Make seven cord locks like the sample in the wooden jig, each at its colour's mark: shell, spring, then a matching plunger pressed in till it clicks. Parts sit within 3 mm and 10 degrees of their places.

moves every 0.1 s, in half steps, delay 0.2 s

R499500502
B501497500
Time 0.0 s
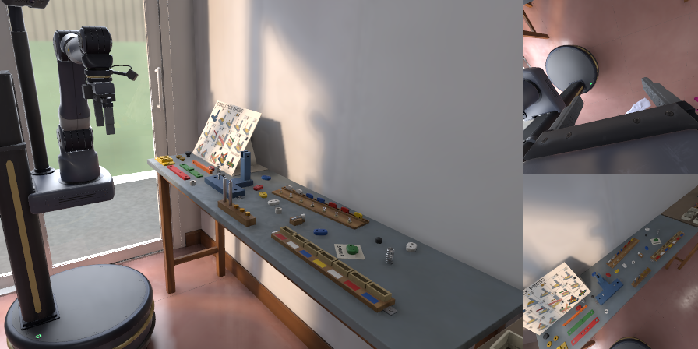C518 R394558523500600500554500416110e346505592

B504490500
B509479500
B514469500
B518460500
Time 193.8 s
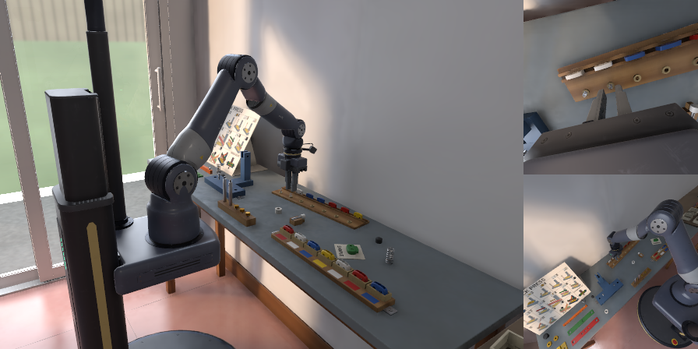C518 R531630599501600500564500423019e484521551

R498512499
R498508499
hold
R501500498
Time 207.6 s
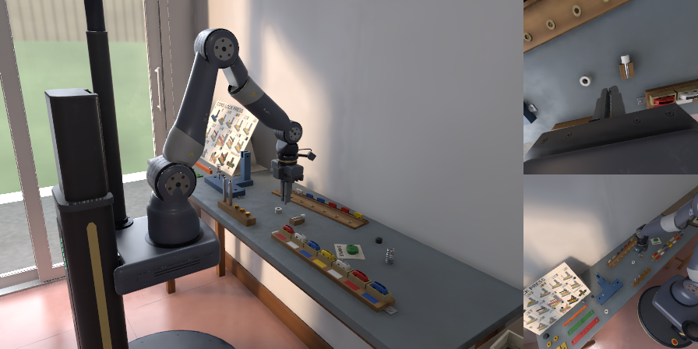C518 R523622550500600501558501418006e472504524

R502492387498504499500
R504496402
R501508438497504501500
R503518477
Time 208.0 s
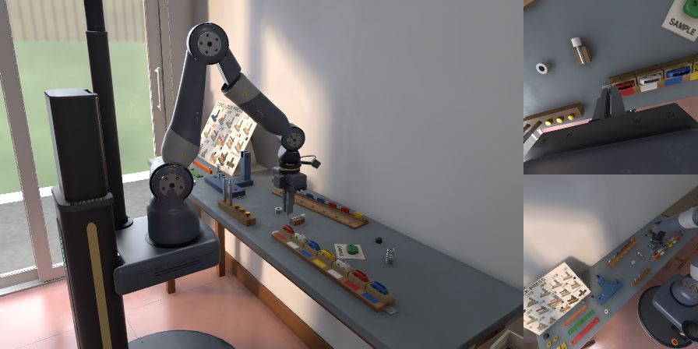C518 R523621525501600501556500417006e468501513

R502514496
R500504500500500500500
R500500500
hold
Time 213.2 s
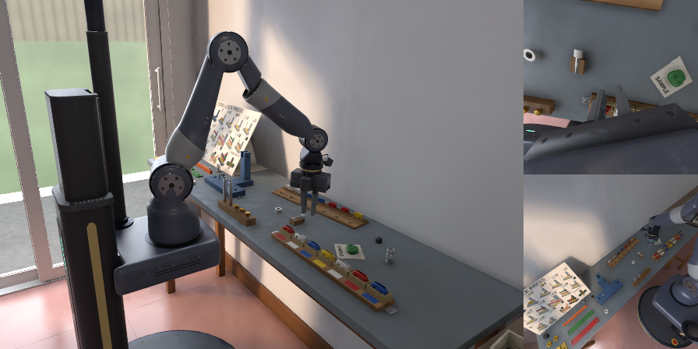C518 R539622528500600500589500455019e480506515

hold
hold
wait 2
R515498528500486500500
R533498559500470500500
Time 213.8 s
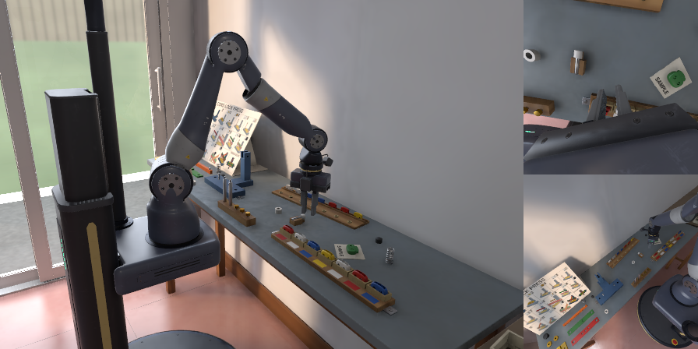C518 R539622528501600500589499455019e480506515

R547500581500456500500
R554500594500446500500
R558500600500438500500
R557502602500432500500
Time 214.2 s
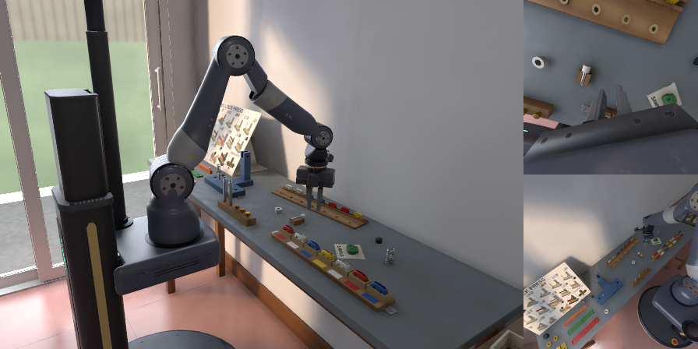C518 R546622539501600500596499473019e484509520

R557506597500428500500
R553510591500430500500
R543514575503434499500
R533518559503440499500
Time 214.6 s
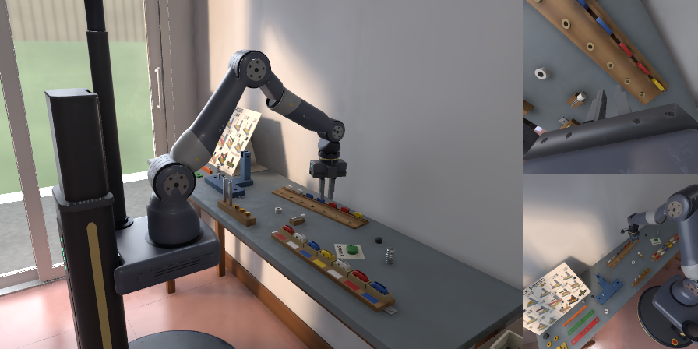C518 R559622561500600499597500523019e495518531

R520520532501458498500
R505522512500480500500
R500512500500494500500
R501504498
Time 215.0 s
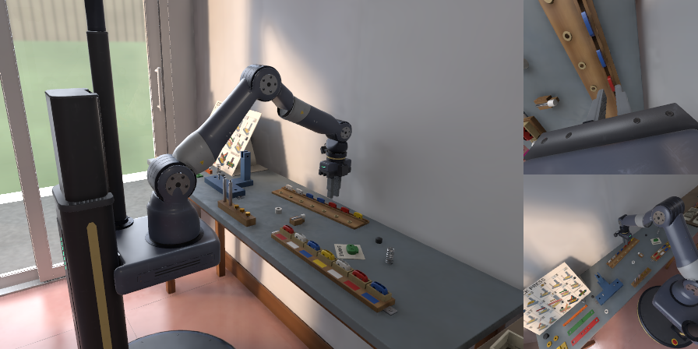C518 R566626574500600500579500562019e501527539

hold
hold
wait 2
R497496496
hold
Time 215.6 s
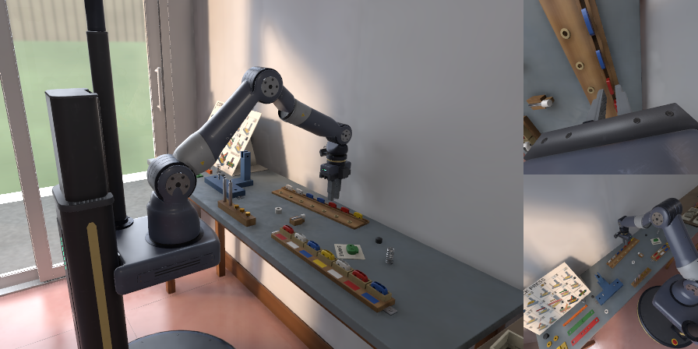C518 R567628574500600499577500564019e502528540

hold
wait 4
R499506497
R499512497
R499516497
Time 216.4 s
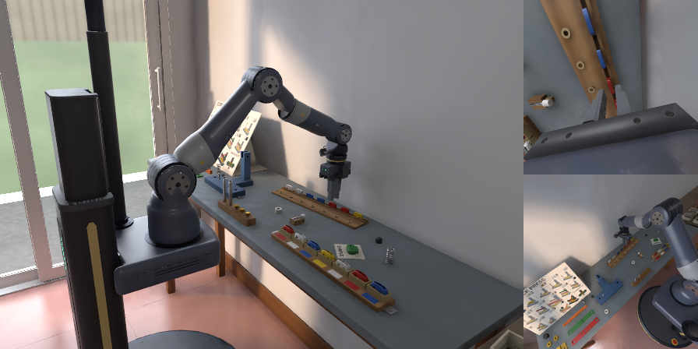C518 R566628574500600499577500564019e502528539

R499516497
R499514497
R498508499
R498502499
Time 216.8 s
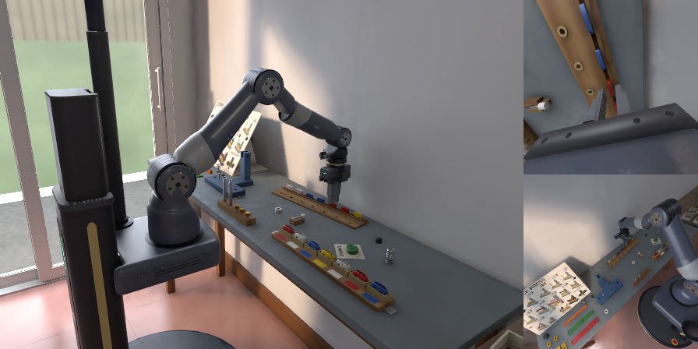C518 R567631574500600499577500564019e503530540

R498500499
R498500499503500499481
hold
R499496497500500500500
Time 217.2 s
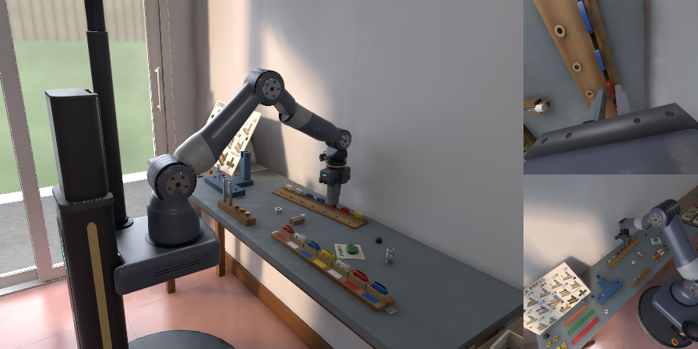C518 R567633574500600499577500564019e503530540

hold
hold
hold
hold
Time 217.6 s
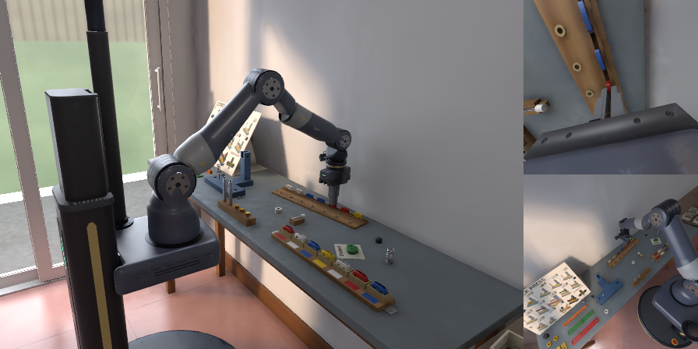C518 R566633574500600500577500564005e503530540

hold
R498480499
R493464492
R468456460500502500500
R441462424500506500500
R425470403500506500500
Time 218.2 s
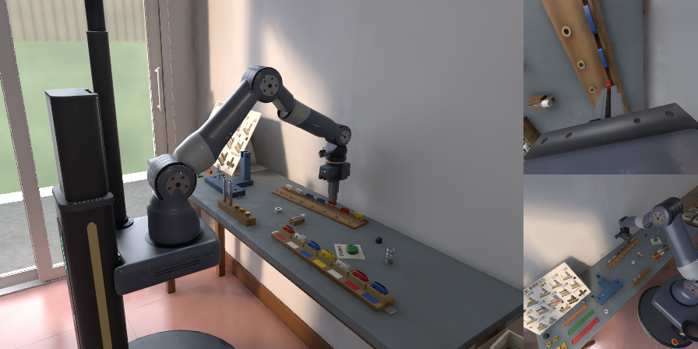C518 R565628572501600500577500564005e502528539

R421480399500506500500
R419486398500506500500
R418488395499504502500
R418488395499504502500
